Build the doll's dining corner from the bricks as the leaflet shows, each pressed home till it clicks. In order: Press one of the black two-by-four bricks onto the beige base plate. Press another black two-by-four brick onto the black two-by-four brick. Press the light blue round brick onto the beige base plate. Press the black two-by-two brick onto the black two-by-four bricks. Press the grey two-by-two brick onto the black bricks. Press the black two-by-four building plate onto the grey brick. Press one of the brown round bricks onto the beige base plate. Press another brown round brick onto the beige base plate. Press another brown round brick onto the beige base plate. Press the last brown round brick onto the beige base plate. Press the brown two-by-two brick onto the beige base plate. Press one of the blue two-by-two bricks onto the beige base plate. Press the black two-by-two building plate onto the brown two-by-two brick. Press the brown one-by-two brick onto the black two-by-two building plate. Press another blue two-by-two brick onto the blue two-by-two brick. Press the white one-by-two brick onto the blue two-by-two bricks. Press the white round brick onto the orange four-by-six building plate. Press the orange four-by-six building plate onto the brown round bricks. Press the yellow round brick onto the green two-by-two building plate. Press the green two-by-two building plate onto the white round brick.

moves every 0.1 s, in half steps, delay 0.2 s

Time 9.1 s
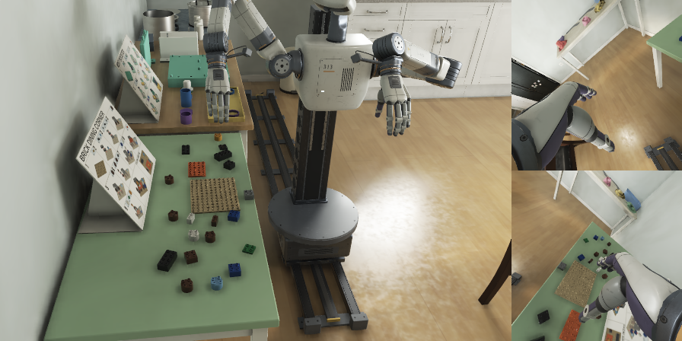C532 R477663595500600500513500401096t515488623i521606624m504606625r487607622l472604602e476586695 L599651557500600500487500599096t515512623i521394624m504394625r487393622l472396602e661635623

hold
B503500500
B511500500
B524500500
B536500500
B546500500
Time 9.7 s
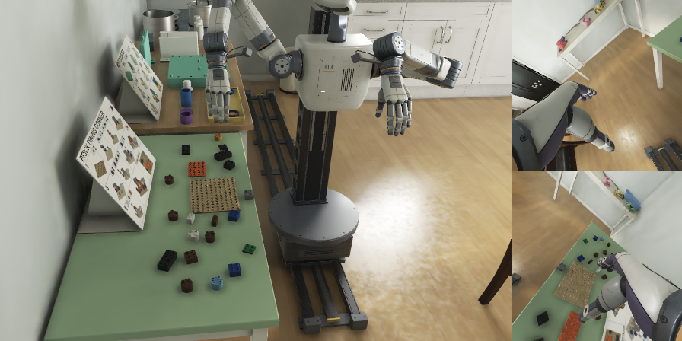C532 R477662593500600500513500401096t515488623i521606624m504606625r487607622l472604602e476586694 L599650555500600500487500599096t515512623i521394624m504394625r487393622l472396602e662635621

B555500500
B562500500
B566500500
B569500500
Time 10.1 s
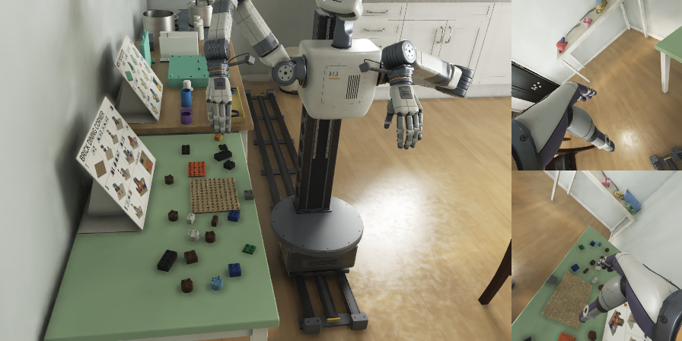C532 R480663573500600500513500401096t515488623i521606624m504606625r487607622l472604602e479586676 L602651535500600500487500599096t515512623i521394624m504394625r487393622l472396602e664635603

B569500500
B567500500
B563500501
B557500501
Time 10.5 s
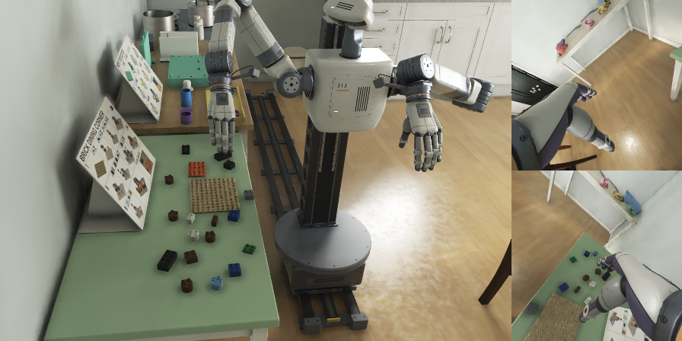C532 R483663544500600500513500401096t515488623i521606624m504606625r487607622l472604602e482586648 L606651506500600500487500599096t515512623i521394624m504394625r487393622l472396602e668635575

B549500500
B539500500
B528500500
B517500500
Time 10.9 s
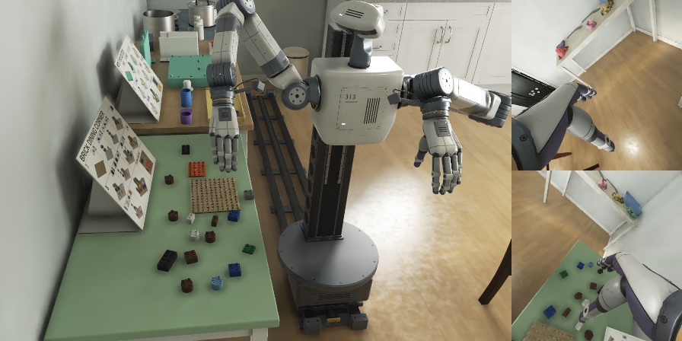C532 R486663521500600500513500401096t515488623i521606624m504606625r487607622l472604602e485586624 L609651483500600500487500599096t515512623i521394624m504394625r487393622l472396602e671635552

B506500499
B500500494
B499500487
B500500479
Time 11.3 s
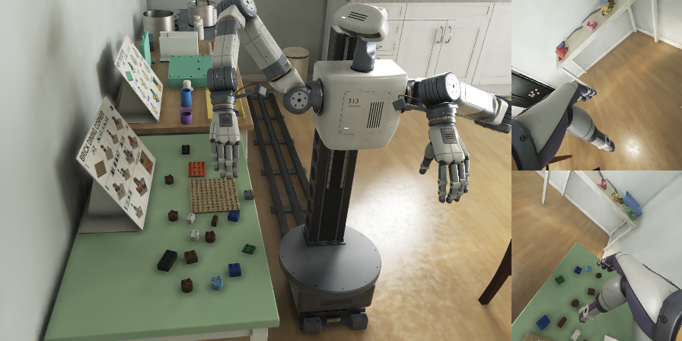C532 R487663515500600500513500401096t515488623i521606624m504606625r487607622l472604602e486586616 L609651477500600500487500599096t515512623i521394624m504394625r487393622l472396602e672635543

B500500471
B500500464
B500500457
B501500450
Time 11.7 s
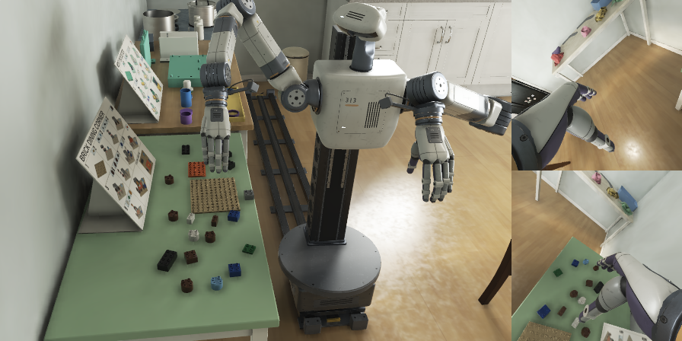C532 R481663522500600500507500400096t515488623i521606624m504606625r487607622l472604602e486586622 L601651477500600500493500600096t515512623i521394624m504394625r487393622l472396602e667635539

B501500443
B500500437
B500500431
B500500427
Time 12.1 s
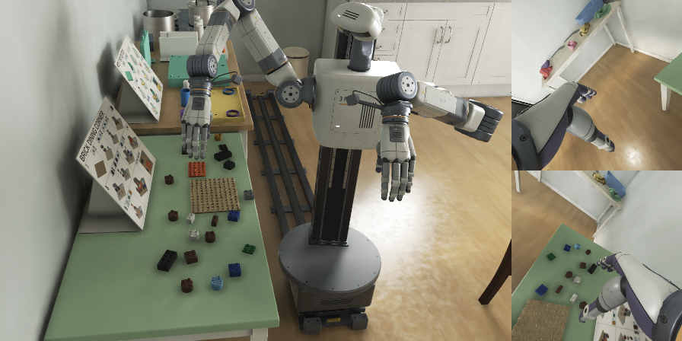C532 R464663541500600500491500400096t515488623i521606624m504606625r487607622l472604602e485586636 L576651477500600500509500600096t515512623i521394624m504394625r487393622l472396602e653635529

B500500423
B500500420
B500500417
B500500415
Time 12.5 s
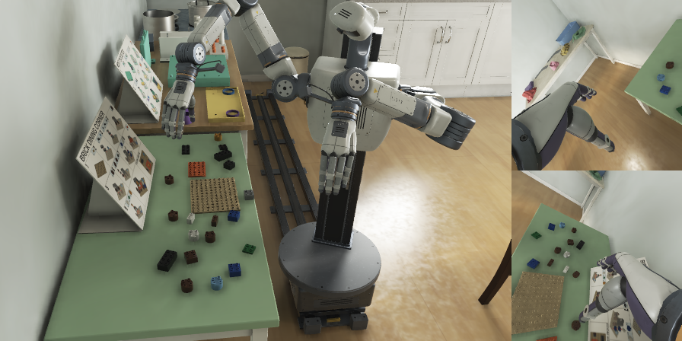C532 R447663570500600500470500405096t515488623i521606624m504606625r487607622l472604602e488586658 L543651484500600500530500595096t515512623i521394624m504394625r487393622l472396602e630635519

B500500414
B500500413
B500500412
B500500412
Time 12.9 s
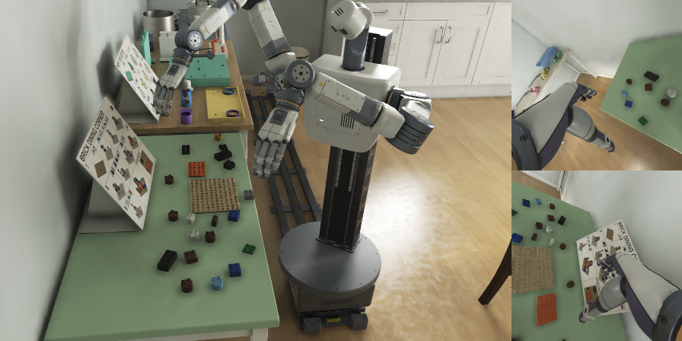C532 R437663602500600500450500413096t515488623i521606624m504606625r487607622l472604602e497586682 L512651498500600500550500587096t515512623i521394624m504394625r487393622l472396602e601635512

B500500414
B500500417
B500500420
B500500423
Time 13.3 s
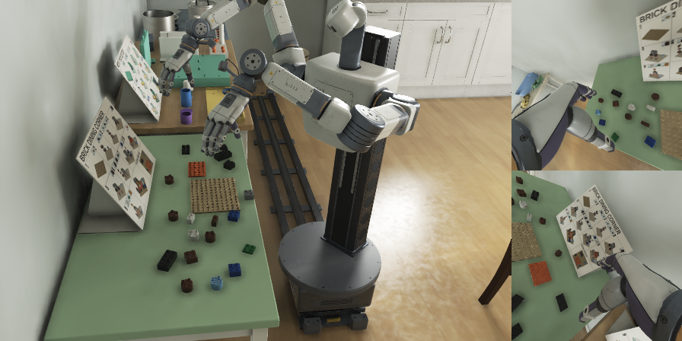C532 R434663646500600500428500431096t515488623i521606624m504606625r487607622l472604602e512586704 L477651525500600500572500569096t515512623i521394624m504394625r487393622l472396602e570635514

B500500427
B500500432
B500500437
B500500443
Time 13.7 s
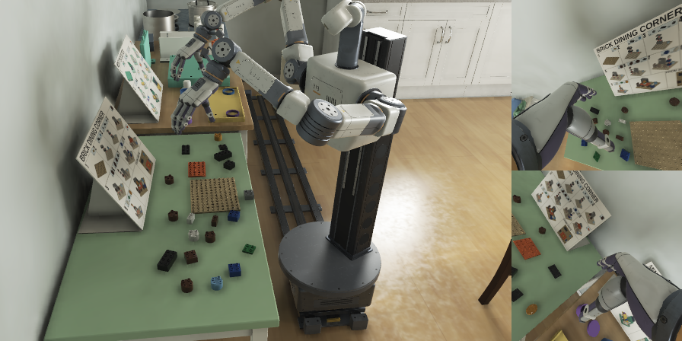C532 R440663676500600500416500446096t515488623i521606624m504606625r487607622l472604602e530586720 L458651549500600500584500554096t515512623i521394624m504394625r487393622l472396602e544635521

B500500450
B500500457
B500500464
B500500471
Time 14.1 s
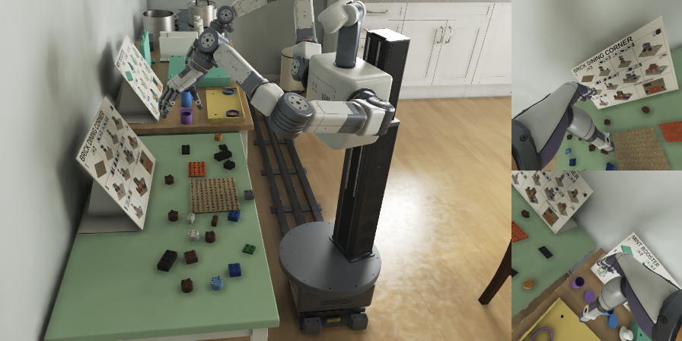C532 R450663703500600500407500462096t515488623i521606624m504606625r487607622l472604602e546586728 L445651575500600500593500538096t515512623i521394624m504394625r487393622l472396602e526635530

B500500479
B500500487
hold
hold
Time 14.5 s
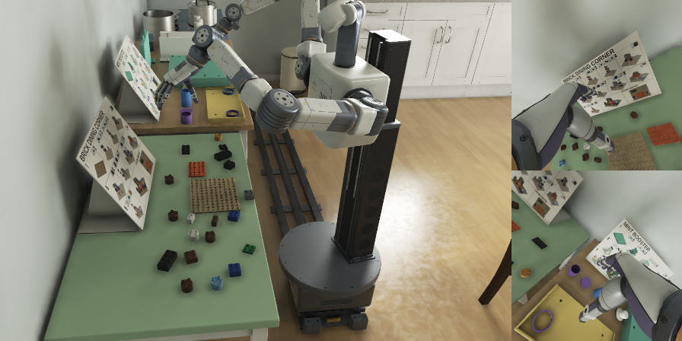C532 R456663713500600500405500469096t515488623i521606624m504606625r487607622l472604602e554586732 L441651586500600500595500531096t515512623i521394624m504394625r487393622l472396602e517635536

hold
hold
R497500495497498502500
R490500487493496507500
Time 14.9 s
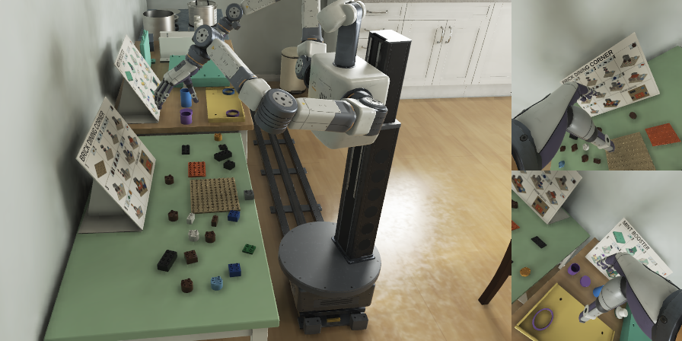C532 R456663714500600500405500470096t515488623i521606624m504606625r487607622l472604602e555586732 L441651586500600500595500530096t515512623i521394624m504394625r487393622l472396602e517635537

R482500478489494513500e497518523
R475498471485490518500e496524528
R470494462480488524500e495532538
R465488454474488530500e492546549
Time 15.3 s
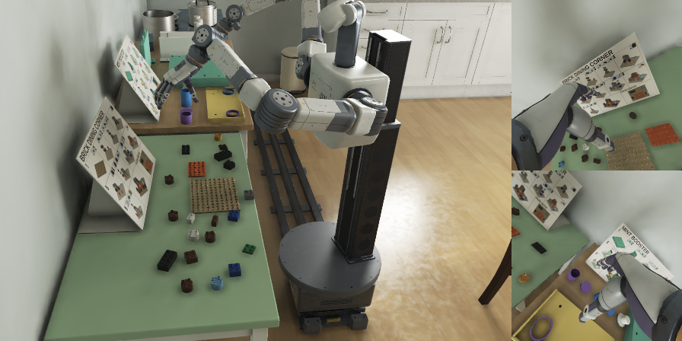C532 R454663711494600495406493467096t515488623i521606624m504606625r487607622l472604602e555588735 L441651587500600500595500530096t515512623i521394624m504394625r487393622l472396602e517635537

R459482448471490534500e489554556
R455476445469492538500e484566559
R452470445467496541500e481574561
R453462446466500544500
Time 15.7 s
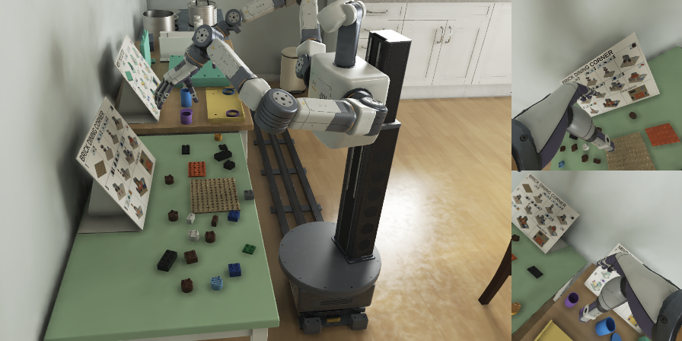C532 R446660701476595478412469463096t515488623i521606624m504606625r487607622l472604602e553596743 L441651587500600500595500530096t515512623i521394624m504394625r487393622l472396602e517635537

R454458451466506544500
R457456456467510541500e462602553
R458458462465516535500e456610548
R461462467467520530500e450616540
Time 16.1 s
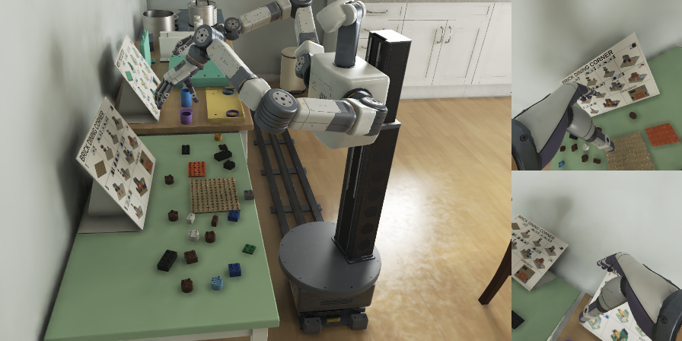C532 R436652690451577459425439474096t515488623i521606624m504606625r487607622l472604602e549611754 L441651587500600500595500530096t515512623i521394624m504394625r487393622l472396602e517635537

R468472470471524522500e442620528
R473484472475526513500e438620517
R478500471478526502500e432618504
R481520469483526492500
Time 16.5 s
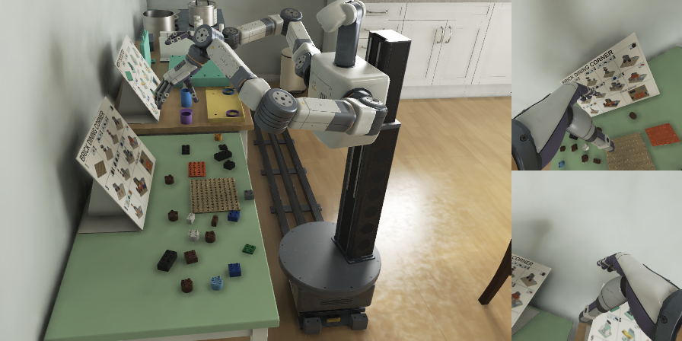C532 R429645685434559453435424495096t515488623i521606624m504606625r487607622l472604602e539632762 L441651587500600500595500530096t515512623i521394624m504394625r487393622l472396602e517635537

R486542466492524479500e422608480
R497566460500518465500e422598468
R509582453509510457500
R524596443518502449500
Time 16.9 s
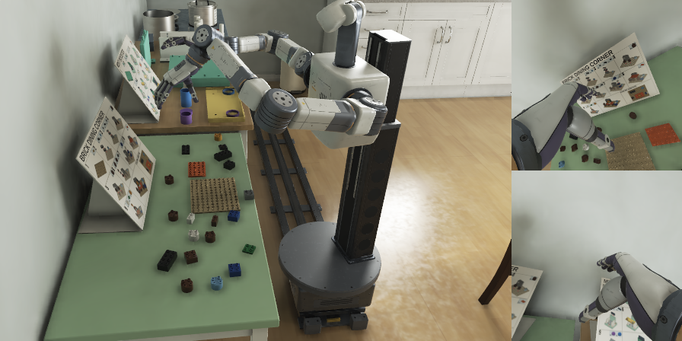C532 R425649678430558459431429516096t515488623i521606624m504606625r487607622l472604602e526654761 L441651587500600500595500530096t515512623i521394624m504394625r487393622l472396602e517635537

R536596440526496447500
R551594438532488448500
R561584442535480450500
R567574448536476455500e447530451
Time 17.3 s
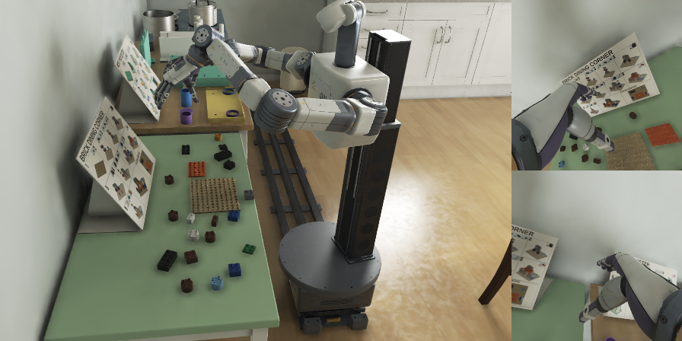C532 R431668668453582468412454510096t515488623i521606624m504606625r487607622l472604602e512668752 L441651587500600500595500530096t515512623i521394624m504394625r487393622l472396602e517635537

R566558458534474460500e452526452
R563548464533472466500
R556536473529474471500
R549528480525478475500
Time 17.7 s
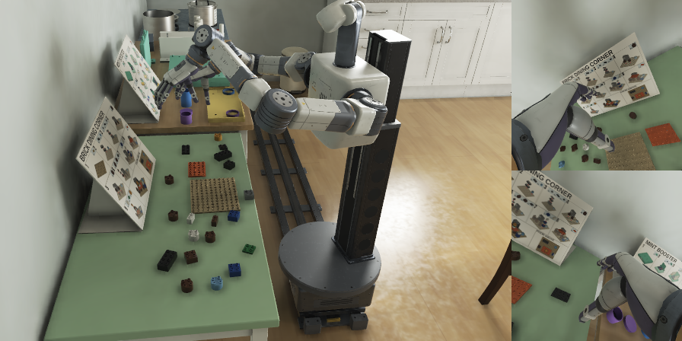C532 R443681659480596482403478490096t515488623i521606624m504606625r487607622l472604602e501675743 L441651587500600500595500530096t515512623i521394624m504394625r487393622l472396602e517635537

R538518486517482482500
R525510492513488490500
R513504494506494494500
hold
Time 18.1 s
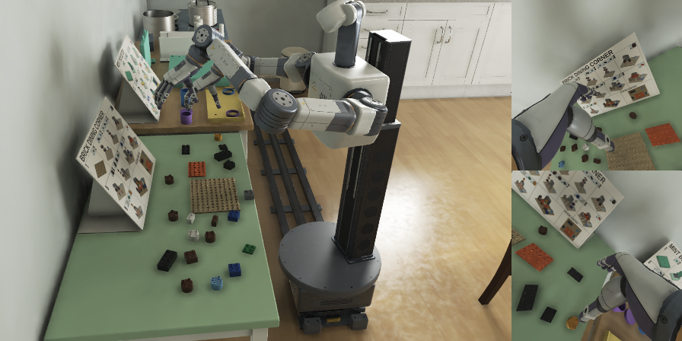C532 R454687656497600497404497473096t515488623i521606624m504606625r487607622l472604602e496676737 L441651586500600500595500530096t515512623i521394624m504394625r487393622l472396602e517635537

hold
R498500501500500500500
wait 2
Lr500501500
Li501500500m501500500r500518501l500505503
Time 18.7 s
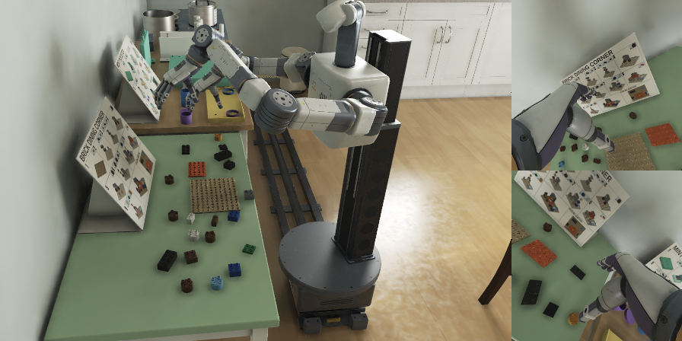C532 R455687655500600500405500470096t515488623i521606624m504606625r487607622l472604602e495676736 L441651587500600500595500530096t515512623i521394624m504394625r487393622l472396602e517635537

Li502500500r501548490l503533506
Li502500500m502500500r502563461l507560489
Lr502545449l507558460
Lr501518457l502531454
Li501500500l501506469
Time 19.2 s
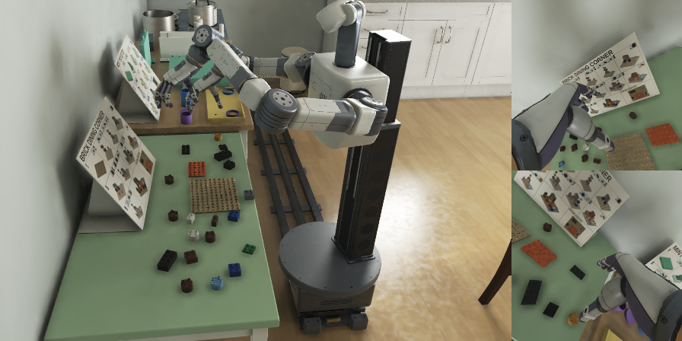C532 R455687655500600500405500470096t515488623i521606624m504606625r487607622l472604602e495676736 L441651587500600500595500530096t515512623i522395624m505394625r488428618l474416609e517635537

Lr501500493l501499491
Ll501500498
Rr500499500 Ll501500498
Ri501500500m501500500r500482501l500495503 Lr500500499
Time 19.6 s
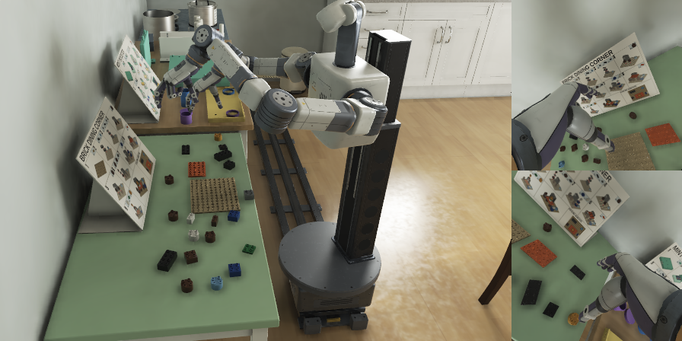C532 R455687655500600500405500470096t515488623i521606624m504606625r487607622l472604602e495676736 L441651587500600500595500530096t515512623i524395624m506394625r490460567l479462562e517635537

Ri502500500r501452490l503467506
Rm502500500r502437461l507440489
Ri502500500r502455449l507442460
Rl502469454
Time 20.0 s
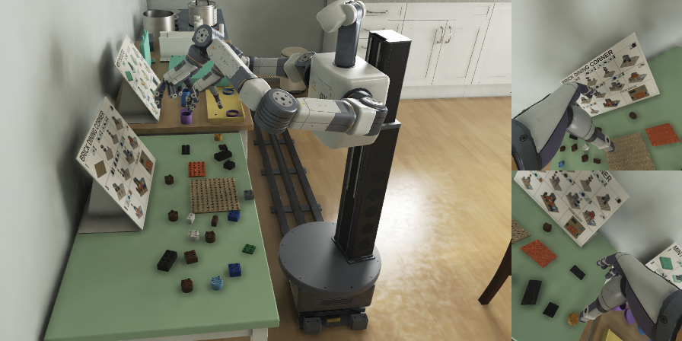C532 R455687655500600500405500470096t515488623i522605624m505606625r488572618l474584609e495676736 L441651587500600500595500530096t515512623i524395624m506394625r490460566l479461560e517635537

Rr501498480l501494469
Rl501501491
Rr500500498l501500498 Lt500496501i500506501m500505500
Rr500500498l501500498 L500492488t500488501i500515501m500512500
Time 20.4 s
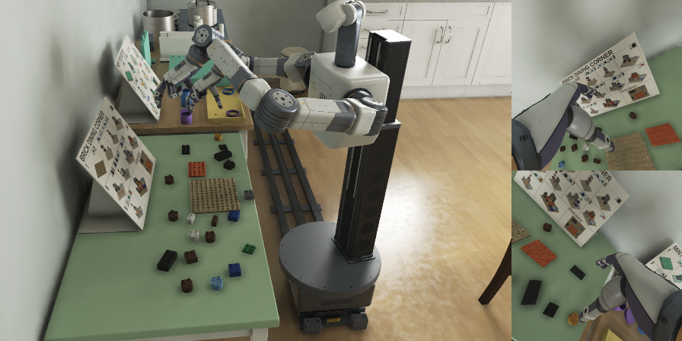C532 R455687655500600500405500470096t515488623i524605624m506606625r490540569l478539562e495676736 L441651587500600500595500530096t515512623i524395624m506394625r490460566l479461560e517635537

L501488471500502500500t500489501i500514501m500512500
Rr500500498 L501506441500506500500t500487500i500511500m500512500
L501536417500512500500t500488500i500511500m500512500
L501560401500516500500t500488500i500509500m500512500
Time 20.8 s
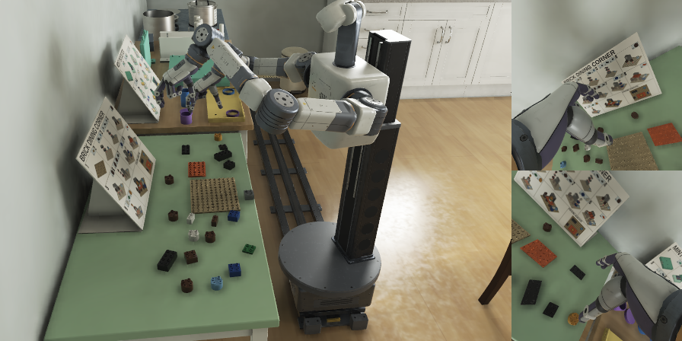C532 R455687655500600500405500470096t515488623i524605624m506606625r490540567l479539560e495676736 L441649583500600500596500530079t515501624i524409626m506405625r490460566l479461560e517634536

L500568400500518500500t500494500i500504500m500505500
L502568403500518500500t500495500i500502500m500504500e548550429
L501568406500516500500t500496500i500503500l500499499e549546438
L503568405500516500500t500498500i500501500e549544442
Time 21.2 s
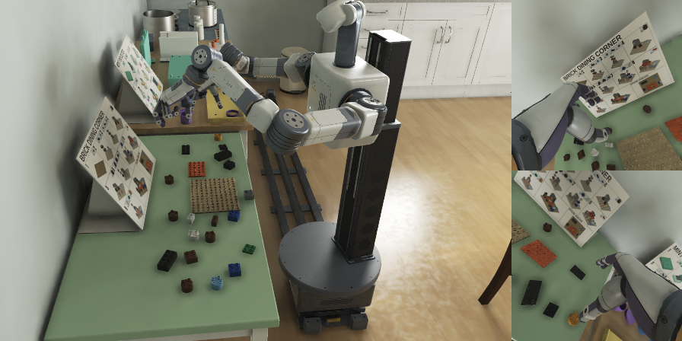C532 R455687655500600500405500470096t515488623i524605624m506606625r490540566l479539560e495676736 L441659567500600500598500521057t515490624i524418626m506417625r490460566l479461560e524643523

Re500504500 L502570403500518500500t500494500i500504500m500504500r500500499e549546449
L501568401500518500500t500501500i500499500m500501500r499500500e549542454
L502570403500516500500e549544461
L500564404500516500500e540534469
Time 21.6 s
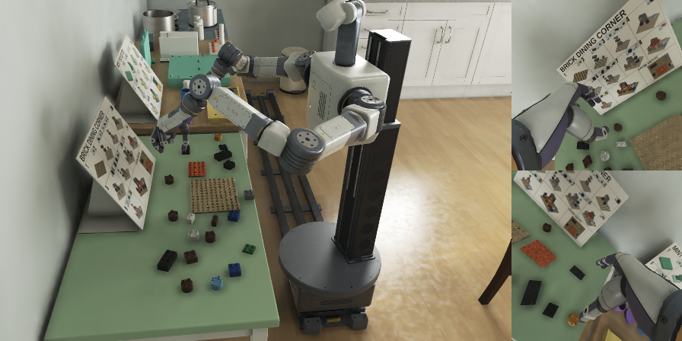C532 R455687655500600500405500470096t515488623i524605624m506606625r490540566l479539560e495675736 L441672549500600500600500509052t515486624i524420626m506419625r490460566l479461559e533651511

L502568403500518500500t500501500
L502570403500518500500r501500500
L500568404501516502500
L501568401500516500500
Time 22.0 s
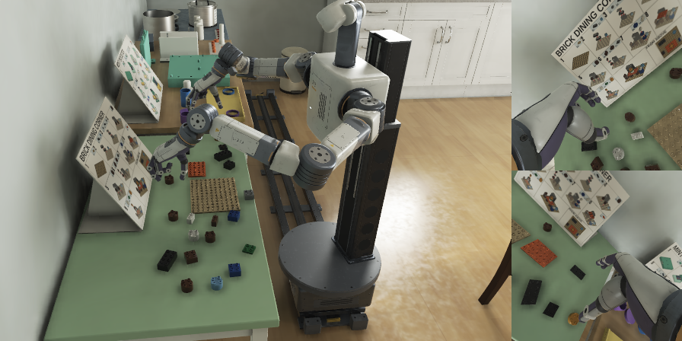C532 R455687655500600500405500470096t515488623i524605624m506606625r490540566l479539560e495676736 L442686528500600500600500496053t515487624i524419626m506420625r489460566l479460559e541659505

L502568403500518500500
L502568403500518500500
L500570404500518500500
L499572407498516501500
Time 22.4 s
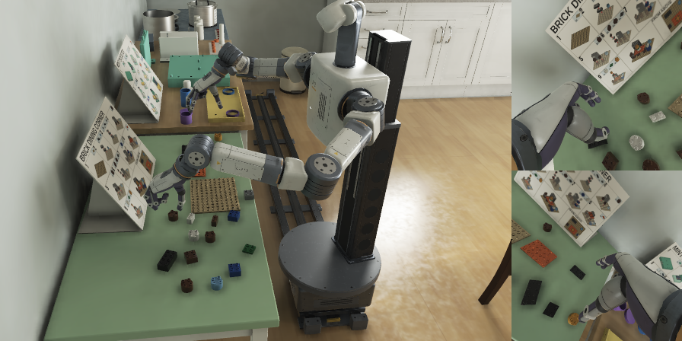C532 R455687655500600500405500470096t515488623i524605624m506606625r490540566l479539560e495676736 L442700510500600500599500485053t515487624i524419626m506420625r490460566l479460559e546665503

L501572413498516501500
L502568438500512500500
L500554462
L501534486
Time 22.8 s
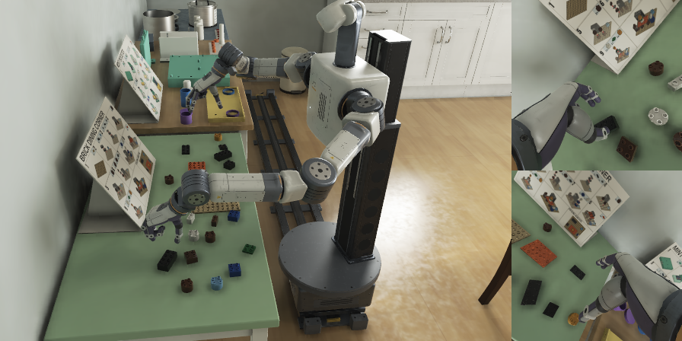C532 R455687655500600500405500470096t515488623i524605624m506606625r490540566l479539560e495676736 L442713492500600500597500475053t515487624i524419626m506420625r490460566l479460559e543670505

hold
L500502500498500501500
hold
hold
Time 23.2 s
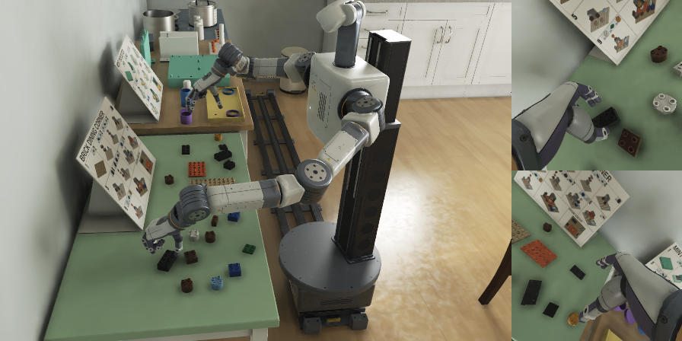C532 R455687655500600500405500470096t515488623i524605624m506606625r490540566l479539560e495676736 L442719489500600501596500473053t515487624i524419626m506420625r490460566l479460559e541672507

hold
hold
hold
L498498501
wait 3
L503480498
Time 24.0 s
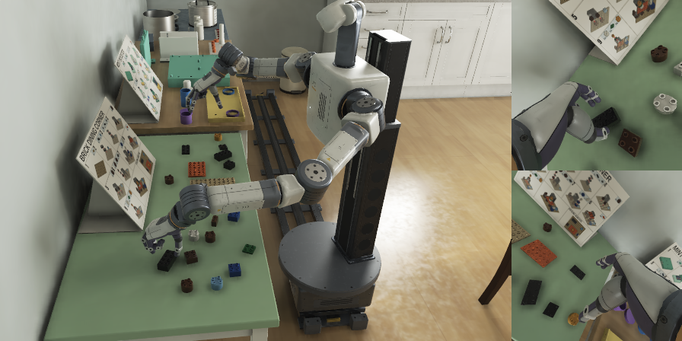C532 R455687655500600500405500470096t515488623i524605624m506606625r490540566l479539560e495676736 L442719489500600500596500473053t515487624i524419626m506420625r490460566l479460559e541672507

L506466494e508480490
L507484493500498500500
L507520493
L504532495
hold
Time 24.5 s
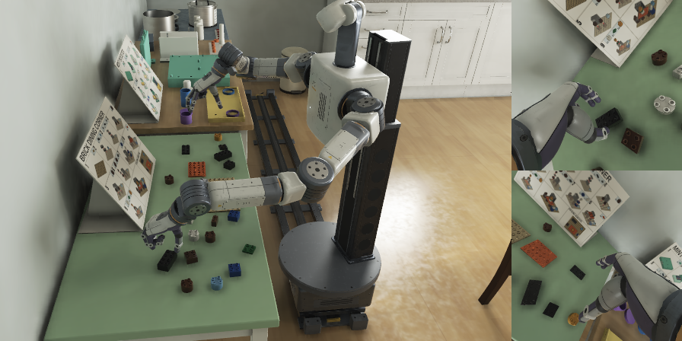C532 R455687655500600500405500470096t515488623i524605624m506606625r490540566l479539560e495676736 L443715488500600500596500473053t515487624i524419626m506420625r490460566l479460559e542670506

hold
R501500502
hold
hold
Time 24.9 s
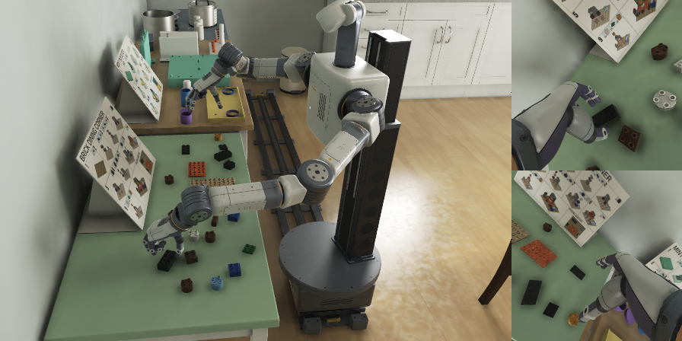C532 R455687655500600500405500470096t515488623i524605624m506606625r490540566l479539560e495676736 L443719488500600500597500474053t515487624i524419626m506420625r490460566l479460559e542672506

hold
L502514499t500495500i500505500m500505500
L503526501
L503534501t500495500i500505500m500505500
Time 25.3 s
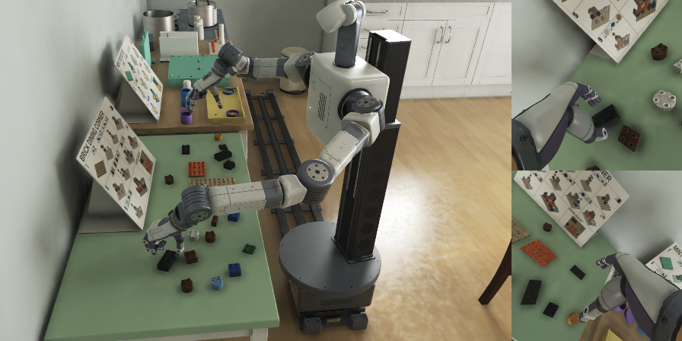C532 R455687655500600500405500470096t515488623i524605624m506606625r490540566l479539560e495676736 L443719488500600500597500474053t515487624i524419626m506420625r490460566l479460559e542672506

L500528500t500496500i500506500m500505500
L500518500t500496500i500506500m500505500
Lt500496500i500506500m500505500
Lt500496500i500506500m500505500
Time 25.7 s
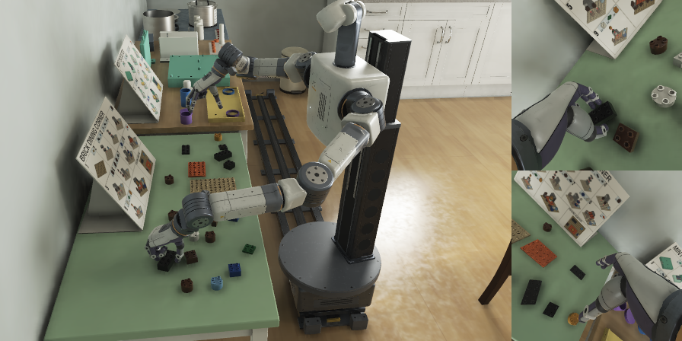C532 R455687655500600500405500470096t515488623i524605624m506606625r490540566l479539560e495676736 L444725488500600500597500474040t515481624i524426626m506427625r490460566l479460559e542674507

Lt500496500i500506500m500505500
Lt500496500i500506500m500505500
Lt499500500m500505500
Lt500494499i499503499m500502499
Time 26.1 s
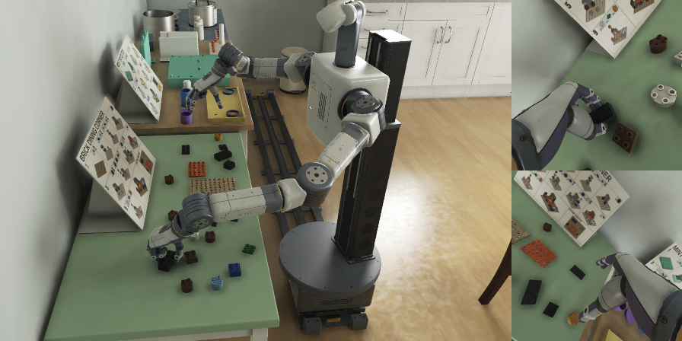C532 R455687655500600500405500470096t515488623i524605624m506606625r490540566l479539560e495676736 L444725488500600500597500474030t515478625i524433626m506432626r490460566l479460559e542675507

Lt501484496i499507497m500505497r500500498l500500498
Lt502474493i498510497m500509496r500500497
Lt502475492i498512496l501500497
Lt502475493m500511496r500500497
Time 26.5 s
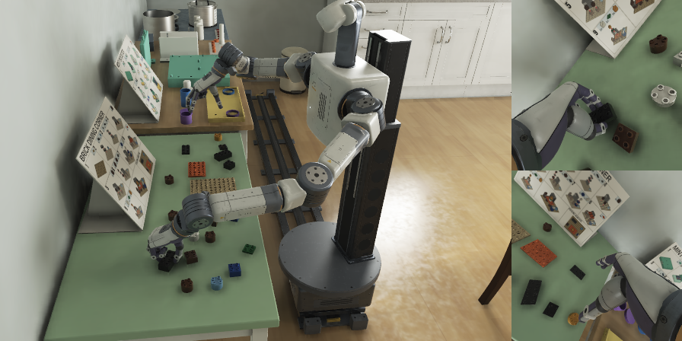C532 R455687655500600500405500470096t515488623i524605624m506606625r490540566l479539560e495676736 L444725488500600500597500474027t515476624i524435625m506434625r491460565l479460558e542674507

Li498514496m499512496r499500497l501500498
Ll500500498
Lr500500497l500500498
hold
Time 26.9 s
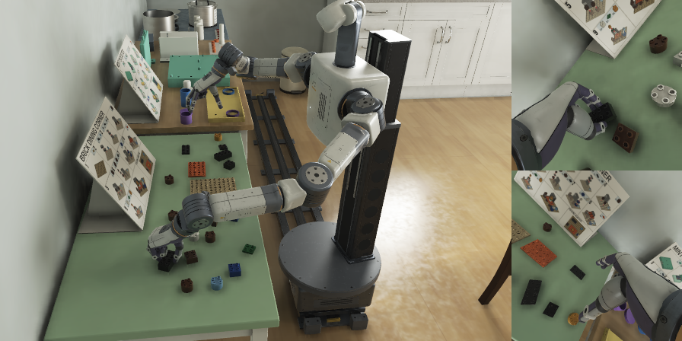C532 R455687655500600500405500470096t515488623i524605624m506606625r490540566l479539560e495676736 L444725488500600500597500474026t515475624i523435625m506434625r490460561l479460556e542675507

R500496500 L500496500i499513496r500499497l500499498
R500486500e499488498 L500486500e502484499
R500470500e499472498 L500468500e502468499
R500452500e499456498 L500452500r500499498l500499498e502454499
